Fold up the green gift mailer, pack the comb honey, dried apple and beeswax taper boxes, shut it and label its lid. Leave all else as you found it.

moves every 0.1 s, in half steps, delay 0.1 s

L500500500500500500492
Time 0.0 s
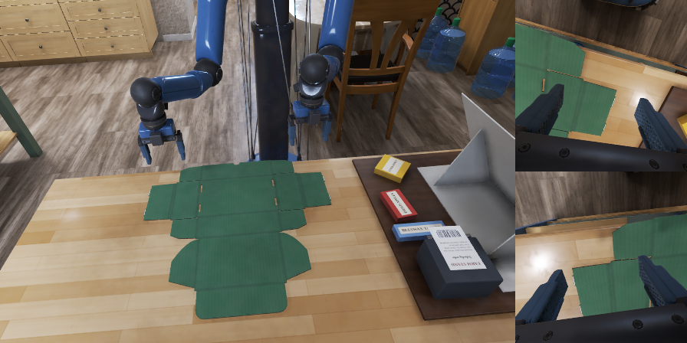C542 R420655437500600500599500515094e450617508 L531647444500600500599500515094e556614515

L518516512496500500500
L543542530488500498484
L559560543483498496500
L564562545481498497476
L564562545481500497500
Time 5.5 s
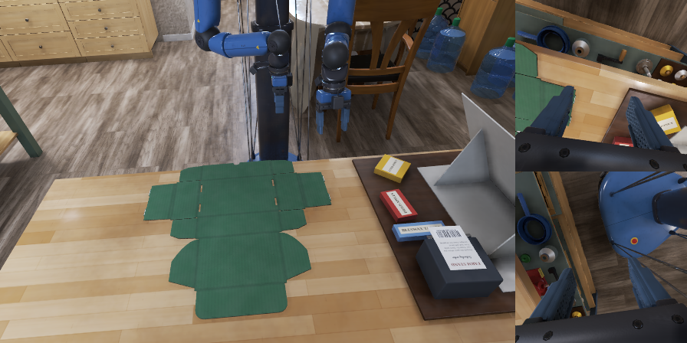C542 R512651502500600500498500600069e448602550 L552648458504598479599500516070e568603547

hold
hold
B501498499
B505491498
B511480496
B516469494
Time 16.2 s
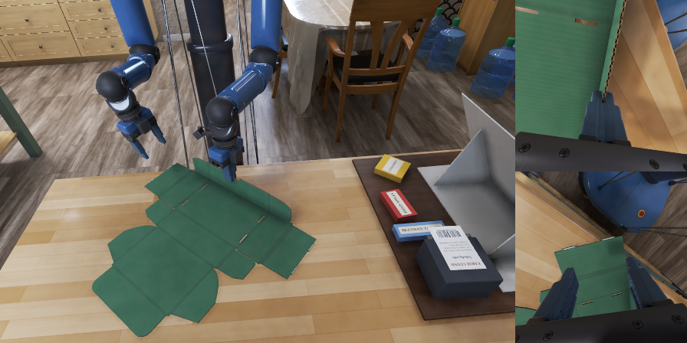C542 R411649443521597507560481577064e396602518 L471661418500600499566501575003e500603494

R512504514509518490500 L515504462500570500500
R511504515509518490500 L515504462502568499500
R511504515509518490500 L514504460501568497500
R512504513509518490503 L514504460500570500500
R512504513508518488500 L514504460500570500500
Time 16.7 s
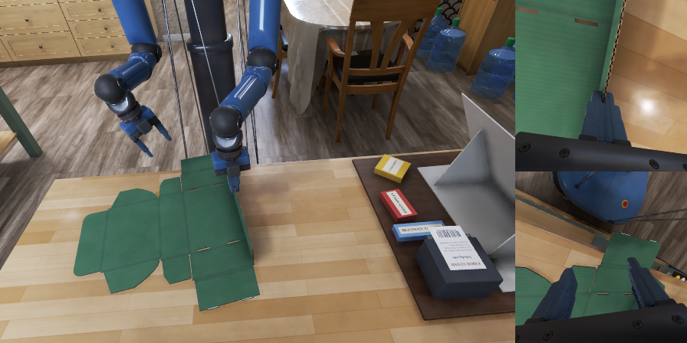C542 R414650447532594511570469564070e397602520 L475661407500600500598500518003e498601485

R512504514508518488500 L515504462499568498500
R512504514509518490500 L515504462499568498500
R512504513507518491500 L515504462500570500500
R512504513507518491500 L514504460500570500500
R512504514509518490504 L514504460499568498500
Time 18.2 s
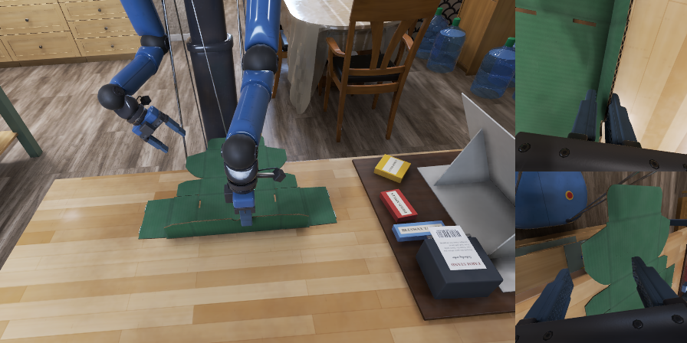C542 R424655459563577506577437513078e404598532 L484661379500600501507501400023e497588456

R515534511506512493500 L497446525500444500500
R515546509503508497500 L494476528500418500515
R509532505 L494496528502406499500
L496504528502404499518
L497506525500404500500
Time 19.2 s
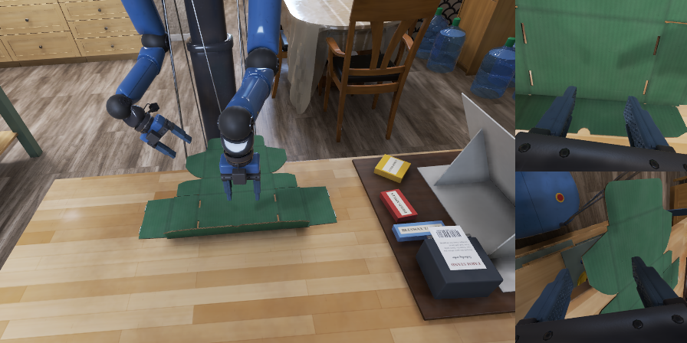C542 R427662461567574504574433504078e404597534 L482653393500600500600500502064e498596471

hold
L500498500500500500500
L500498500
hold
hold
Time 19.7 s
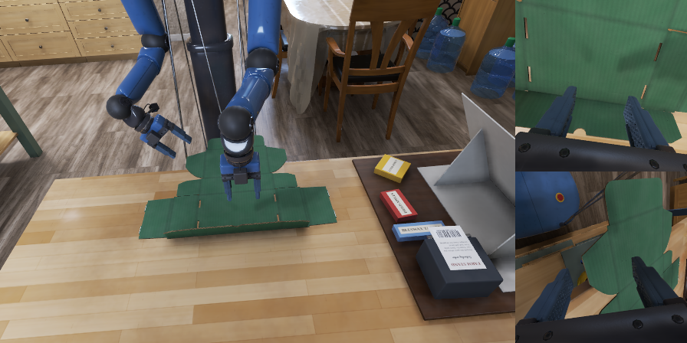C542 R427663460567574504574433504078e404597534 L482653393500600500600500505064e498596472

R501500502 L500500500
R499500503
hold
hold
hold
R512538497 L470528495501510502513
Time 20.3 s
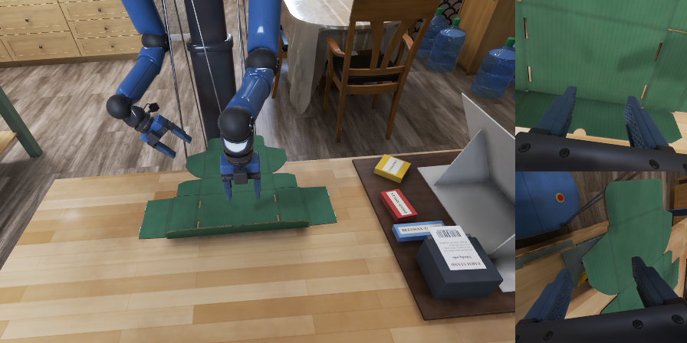C542 R427663461567574504574433504078e404597534 L482653393500600500600500505064e498596472

R526574494500498500500 L439558488501520502525
R536574494 L429568486500522500500
R543556495 L431566485500522500528
R555532501 L451558490500516500500
R561510505500500500462 L474548495500508500500
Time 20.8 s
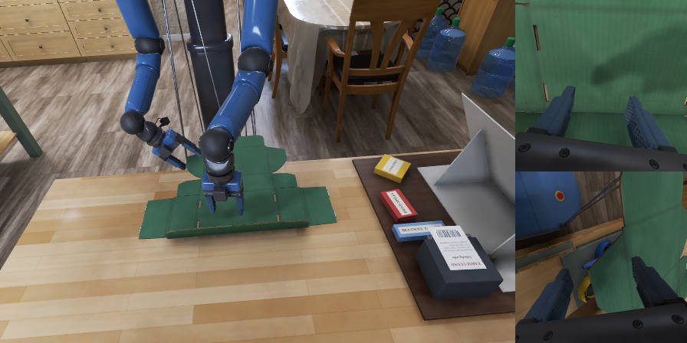C542 R435677460567574505574433505078e398599529 L468667390500600501599500489074e492593465

R541494505 L491540499498504501500
R513486501499502498460 L498534501
R502484499 L501522502
R499486498500500500500
R500488496500500500460
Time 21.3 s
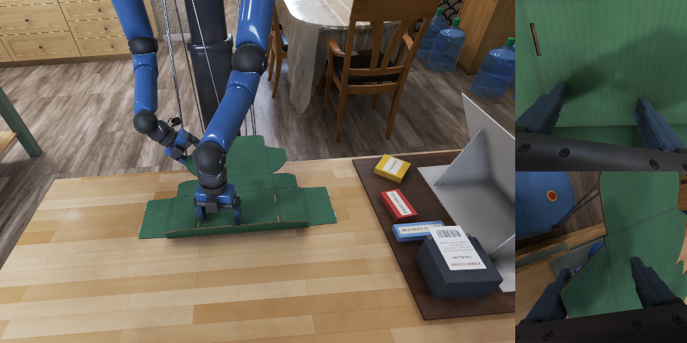C542 R443677461567574504574433505068e393599529 L465674389500600499599500485091e489589460

R504486494500500500460
R505486496500498500460
R503486497
R498492496
R496500495498500501500
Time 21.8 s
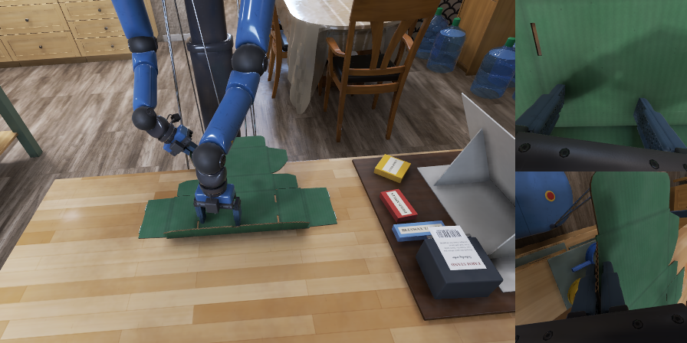C542 R444673461567574504574433505007e392599531 L465674389500600500599500485091e489589460

R496510495480500499500
R498516494461500499500 L502522504
R500518489449500497500
R501518487447502498500
R499518483447502498500
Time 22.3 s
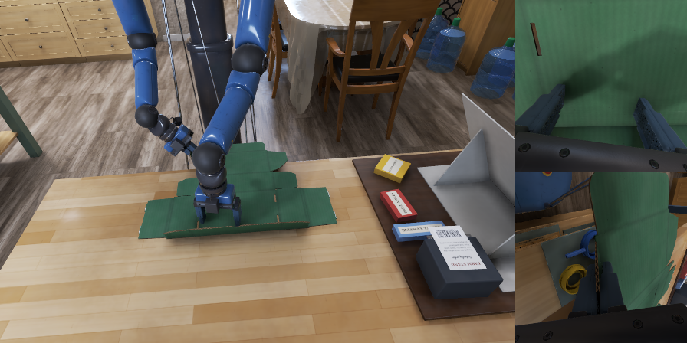C542 R444675460568572491573434518007e391596536 L465674389500600500599500485091e489589460

R500516478447500498500
R499506472450502499500
R501492465461502501500 L502528499
R501468465490502502500
R503446464519502503500
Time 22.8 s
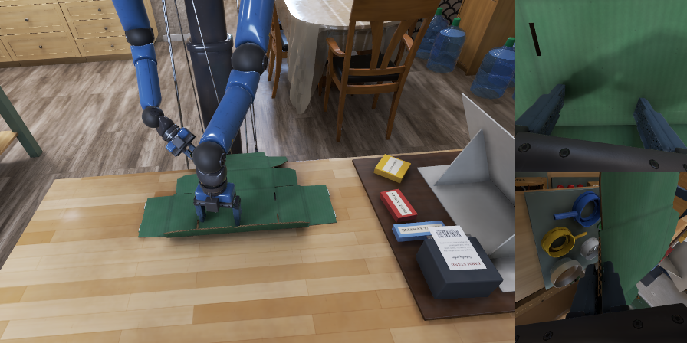C542 R444677457571558460571446546010e388594541 L464674390499600500599501485091e489589460

R505436464534500503500
R506438461540500503500
R506444456543500504500
R507448449545498505500
R509456442547498504500
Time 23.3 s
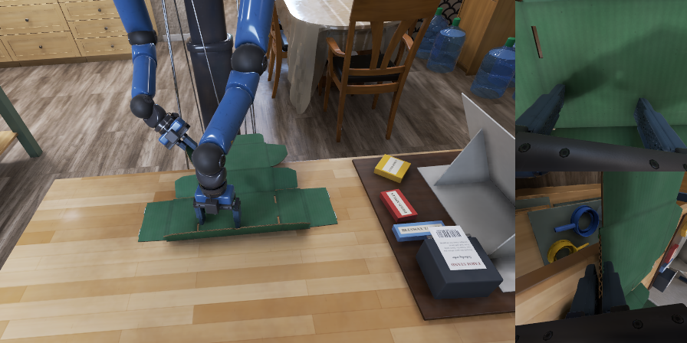C542 R443662451569570481573436525010e391596537 L464674388500600498599500485092e489589460

R509464438549498504500
R510472435549496504500
R508482434549494504500 L503524512504500500500
R506494435550496506500
R507506437550496506500
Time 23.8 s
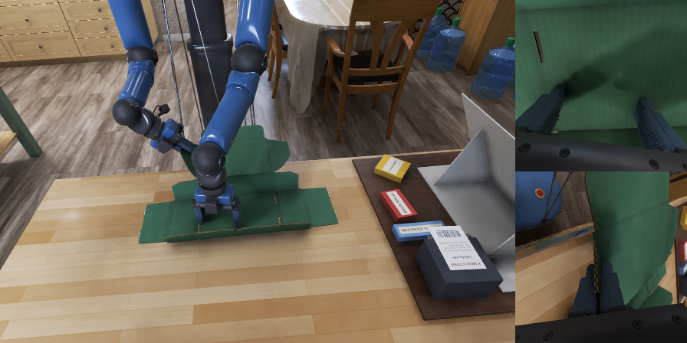C542 R444651437568573512574432495008e396603509 L464674388500600498599500485092e489589460

R504520442548496506500
R504528451539498506500
R502518480506500504500
R498504512473500502500
R497490534460500501500
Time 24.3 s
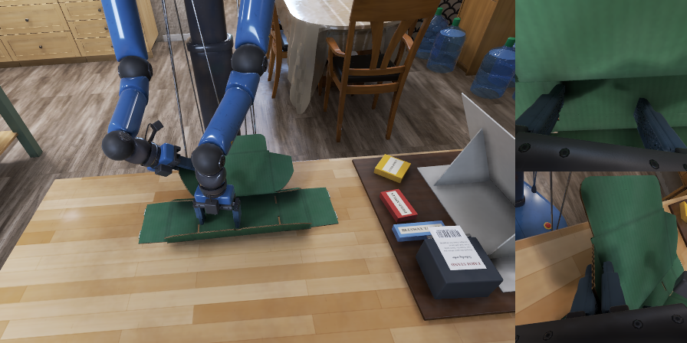C542 R446654425566567533575437479009e399602484 L464674388500600499599500485092e489589460

R496484549459504500500
R495492561462506498500
R495506567469504498500 L503520512
R495522567473504498500 L503506512
R495530562478502498500 L503490512501506502500
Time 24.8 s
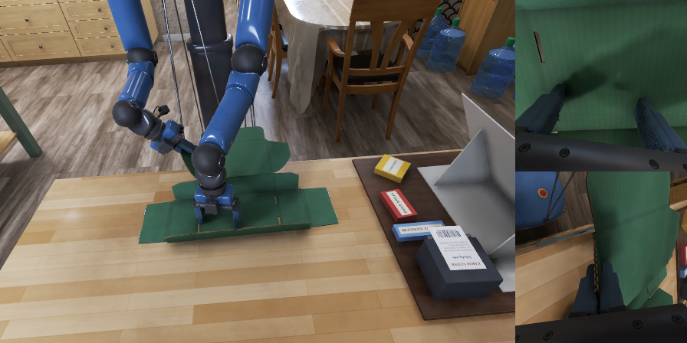C542 R445652438566574511574433500007e395603513 L464674388500600499599500485092e489589460

R496520538487500499500 L504488516496536506500
R498506516496500500500 L506492521489570511500
L507498527488586513500
R500502500501500502500 L506498526488588513500
L506498526486588514500
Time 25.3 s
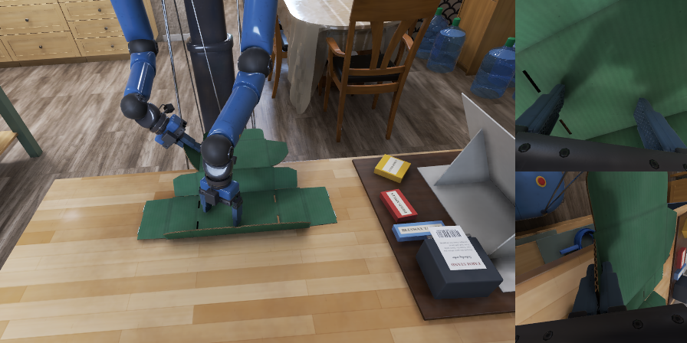C542 R444656449568574500573433508007e394600527 L465673393493600496587504451092e493595470

L505500528486588514500
L505500528488588513500
R499500503 L501498530489582511500
R486500514 L487500536492552507500
R470500527 L467502541
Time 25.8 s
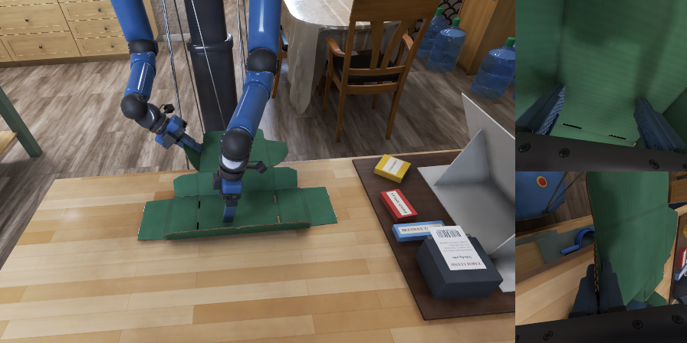C542 R444657449567574501574433508007e394600527 L467672401476597498514501401092e498599479

R456500535 L455502544
R451500539498502501500 L451500544500500500500
R454502536 L455500538
R465500530 L462504529
R481500516 L478518515
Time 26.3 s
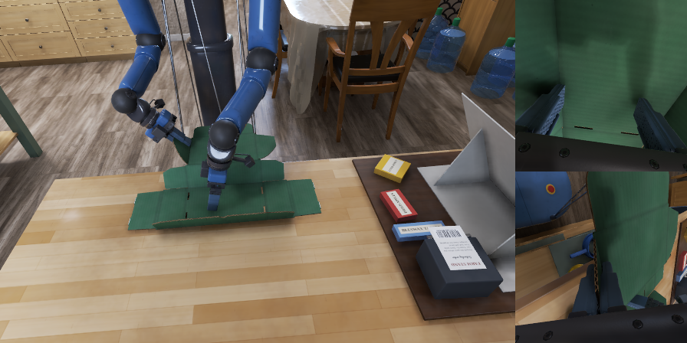C542 R433657458568574500574433508007e400597536 L456672412474597498505500400091e498601487

R493500505500500500519 L492530501
L498524496
hold
hold
hold
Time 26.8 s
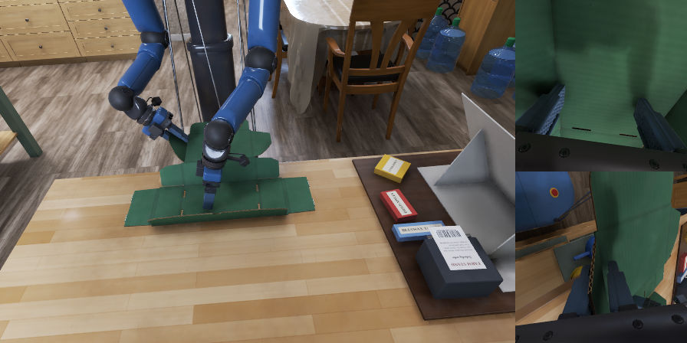C542 R431657461567574500574433508020e402596537 L453673414474597499506500400091e497601487

hold
R497498488
R486484460
R474468431
R468460416
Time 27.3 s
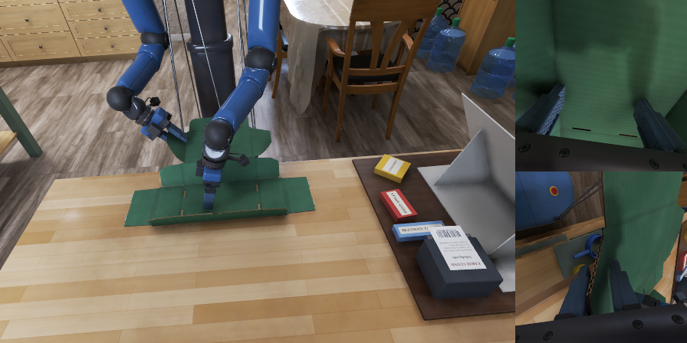C542 R430656460568574500574433508026e403597535 L453673414475597499506500400091e497601487

R466466417502500504493
R462494438502500516500
R458524461505502528484
R459550480505502533500
R464564487503500533474
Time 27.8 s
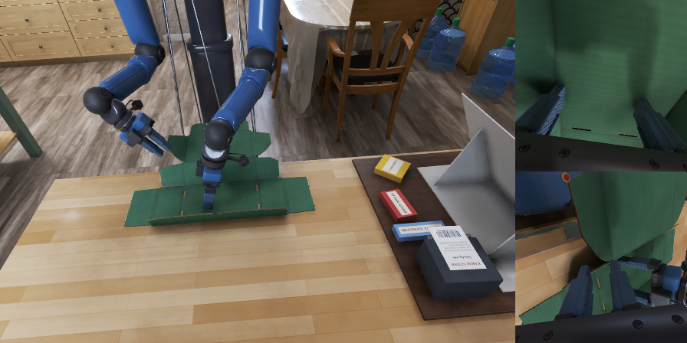C542 R419651441559581501581441506026e400602518 L453673414475597499506500400091e497601487

R478580494502500527500
R492584497501502517500
R499554498501500508500
R503524490 L497524499501502502500
L498524501
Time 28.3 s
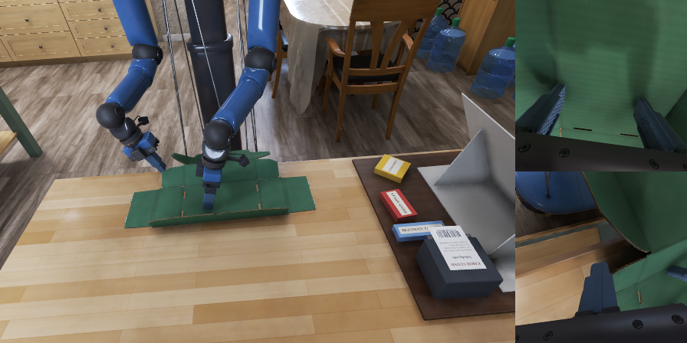C542 R413669441541591503591459505000e399602517 L453673414475597498506500400091e497601487

hold
hold
hold
R487480484498500494500 L502508495500500500500
R472458475496498491500 L504494490500496500500
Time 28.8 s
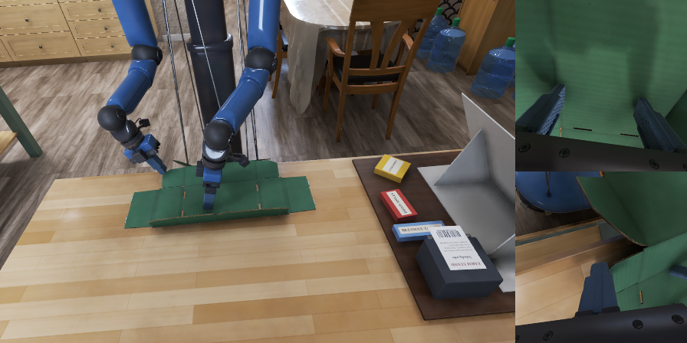C542 R414670440541591503591459505000e399602516 L453673414474597498506500400091e497601487

R471446477499496492500 L506480482
R479446491501498491500 L505472481
R488464498 L504480490
hold
hold
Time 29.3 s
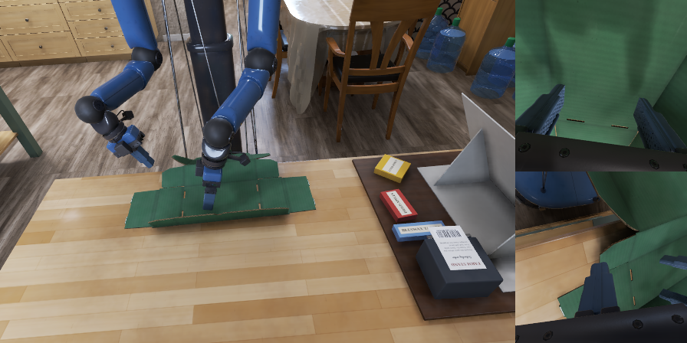C542 R408658436547588502588453507000e400603512 L454669410474597498508500400092e497601486

hold
hold
hold
L499502498
R502502499
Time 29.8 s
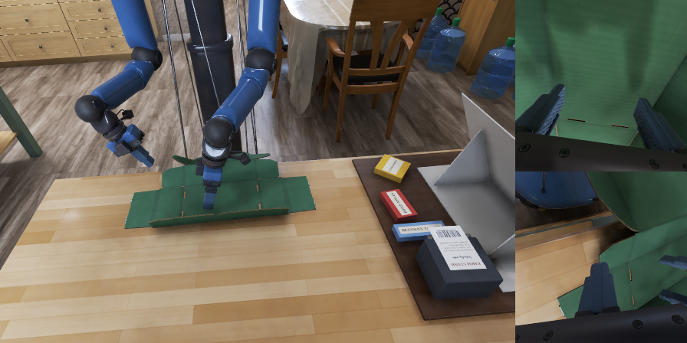C542 R408658436547588502588453507000e400603512 L454669410474597498508500400092e497601486

hold
R500500500
hold
hold
R520500527490484491524 L497500493505472496500
R537500554477466481540 L496500484510444492500
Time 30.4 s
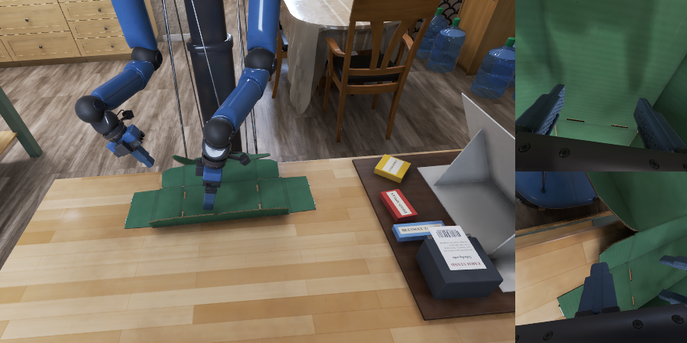C542 R409658436548588502587452509000e400603512 L454669410475597498511501401092e497601485

R544502566474462478540 L497500482510436492500
R544508564475466480540 L498502484509436490500
R541530557481478484540 L497502482509434490500
R538552545487494488534 L497502482509434490500
R532556530488504492500 L497500482509436490500
